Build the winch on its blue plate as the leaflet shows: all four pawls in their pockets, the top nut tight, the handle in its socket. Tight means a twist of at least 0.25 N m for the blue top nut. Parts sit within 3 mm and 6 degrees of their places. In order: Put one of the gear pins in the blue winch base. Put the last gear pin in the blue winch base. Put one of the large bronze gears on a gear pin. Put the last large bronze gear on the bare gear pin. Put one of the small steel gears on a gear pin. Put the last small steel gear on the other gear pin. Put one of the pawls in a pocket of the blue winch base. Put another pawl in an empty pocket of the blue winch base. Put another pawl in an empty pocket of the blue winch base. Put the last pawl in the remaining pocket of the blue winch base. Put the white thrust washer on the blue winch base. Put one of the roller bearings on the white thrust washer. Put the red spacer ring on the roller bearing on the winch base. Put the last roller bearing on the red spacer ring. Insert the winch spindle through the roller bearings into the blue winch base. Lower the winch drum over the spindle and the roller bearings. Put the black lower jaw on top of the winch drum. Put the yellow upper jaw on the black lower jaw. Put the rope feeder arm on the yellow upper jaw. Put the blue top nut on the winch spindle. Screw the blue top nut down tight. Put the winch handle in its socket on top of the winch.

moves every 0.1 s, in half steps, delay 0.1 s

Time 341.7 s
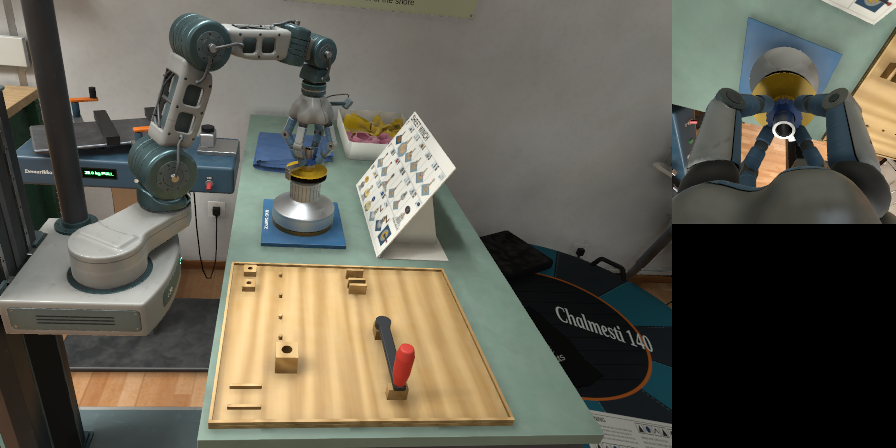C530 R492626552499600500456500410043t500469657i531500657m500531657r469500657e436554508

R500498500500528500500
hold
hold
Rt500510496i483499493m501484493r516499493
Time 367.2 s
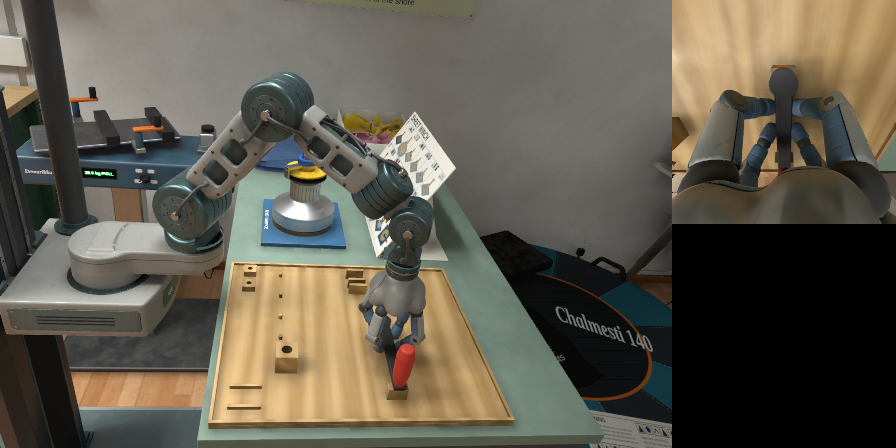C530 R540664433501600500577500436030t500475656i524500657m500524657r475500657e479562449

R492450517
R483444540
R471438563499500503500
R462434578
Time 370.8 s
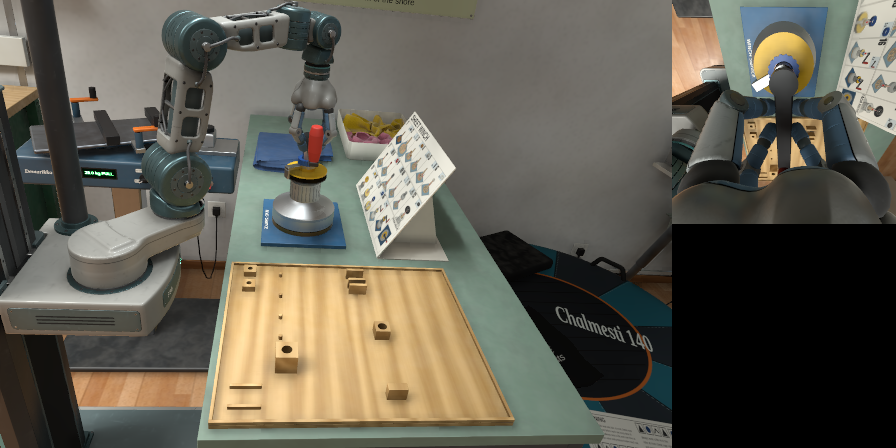C530 R493613540500600500577500437030t500475656i524500656m500524657r475500657e436551496

R500514500i473499485m499473485r528499484
R499518498
R499520498
R499520498m499473485r528499484
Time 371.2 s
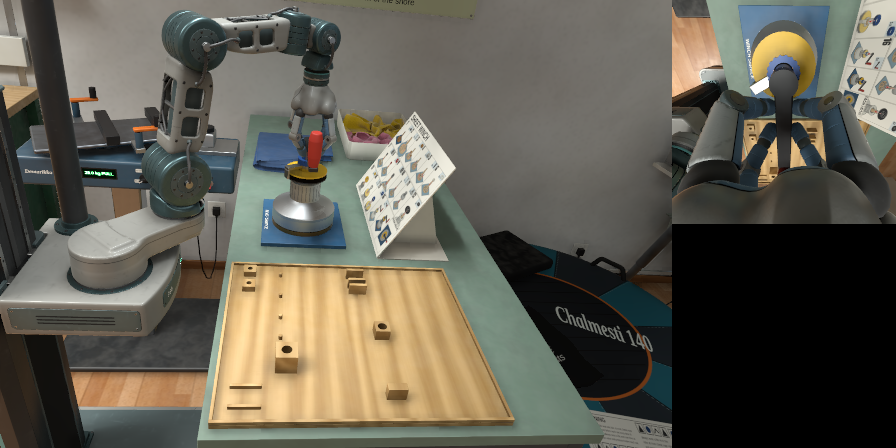C530 R493616540500600500577500437030t500475656i524500656m500524657r475500657e436551496

R500512500m499473485r528499484
Rm499473485r528499484
Rm499473485r528499484
Ri473499485m499473484
Ri473499485m499473484r528499483
Ri473499486m499473485r528499484
R499500498t500508497i486499493m499486493r515499493
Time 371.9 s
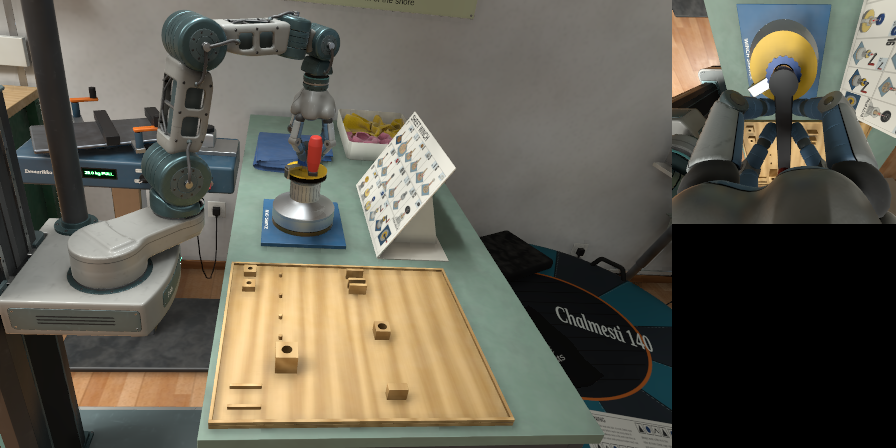C530 R493618540500600500577500437030t500475656i524500656m500524656r475500656e436551496

Rt500501500i500500499m500500501r500500501
Rt500498500i502500500m500502500r498500500
Rt500496500i504500500m500504500r496500500
Rt500493500i507500500m500507499r493500499
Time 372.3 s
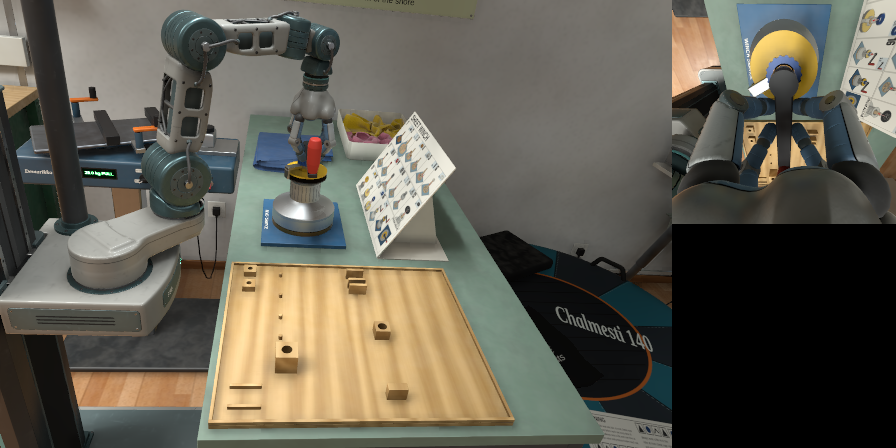C530 R493618540500600500577500437035t500473656i526500657m500527658r473500658e436551496

Rt500491501i509500501m500508500r492500500
Ri507500501m500506500
Rt500498501i503500500r497500500
Rm500501500
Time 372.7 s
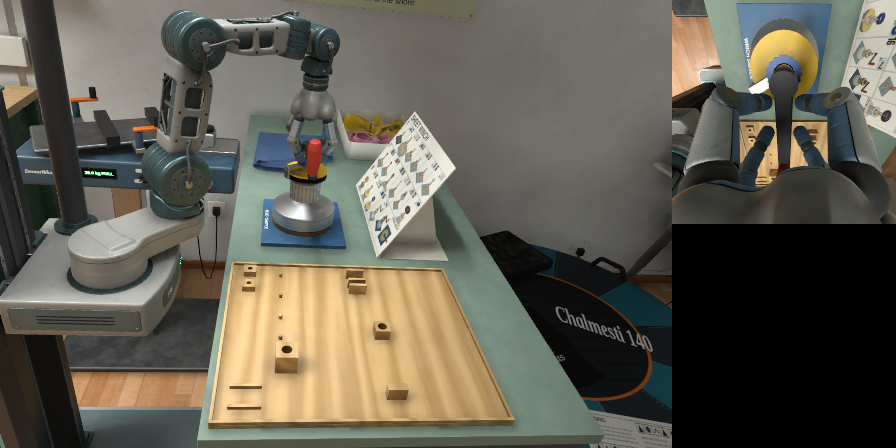C530 R493618540500600500577500437051t500464657i535500657m500535657r465500657e436551496

hold
hold
R500480500
R499458498t500494500i507500500m500506500r494500500
R489440490
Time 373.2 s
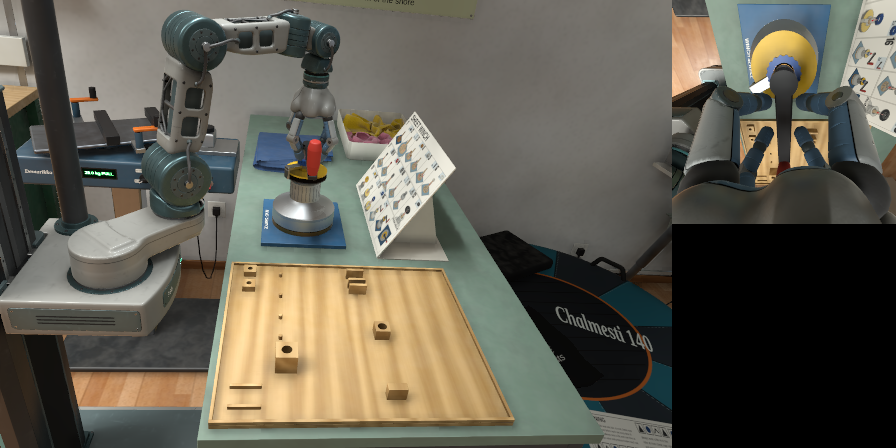C530 R493614540500600500577500437052t500464657i535500657m500536657r464500657e436551496

R475430483t500494500m500506500r494500500
R461424476t500489500i511500500m500511500r489500500
R454422474t500491500
R455430472
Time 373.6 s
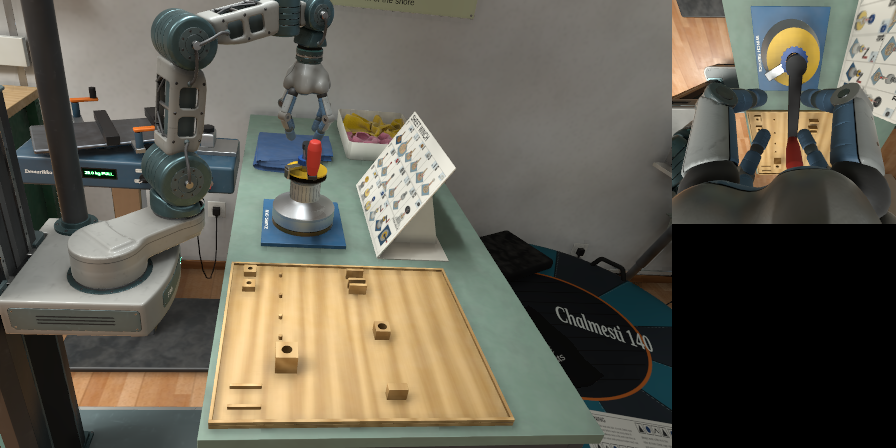C530 R486599535501600500577500437074t500453657i546500657m500546657r454500657e430550492

R463442470
R475466467
R488486468
R496498480
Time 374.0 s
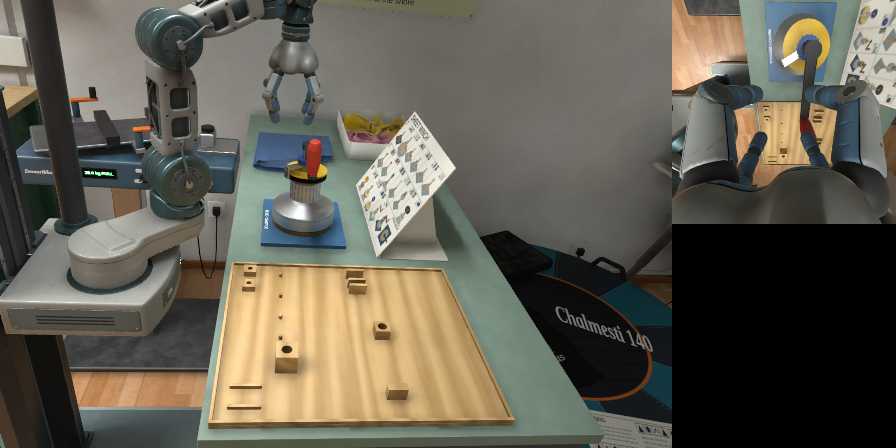C530 R481591530501600500577500437079t500451657i549500657m500549657r451500657e427550488

hold
R500500500
hold
hold
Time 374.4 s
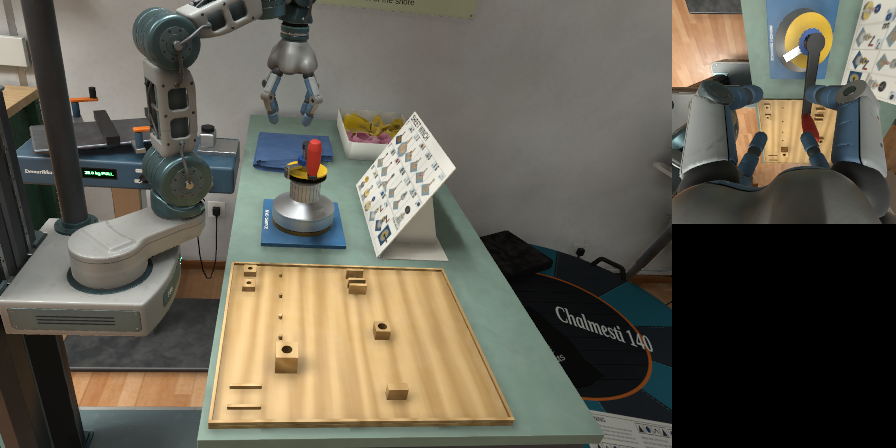C530 R480591528500600500577500437079t500451657i549500657m500549657r451500657e426550487

hold
hold
hold
hold
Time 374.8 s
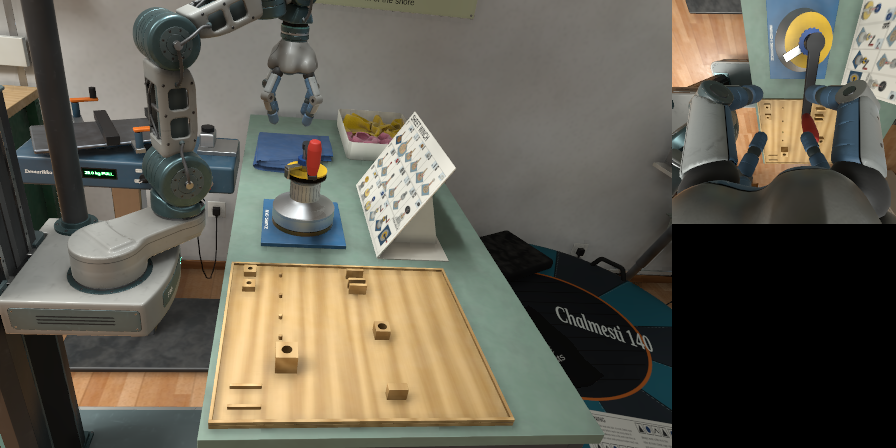C530 R480591528500600500577500437079t500451657i549500657m500549657r451500657e426550487

hold
hold
hold
hold
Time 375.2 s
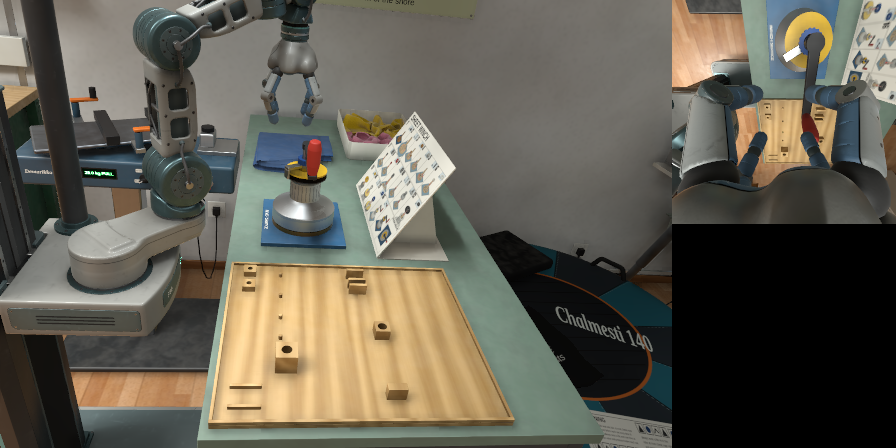C530 R480591528500600500577500437079t500451657i549500657m500549657r451500657e426550487

done
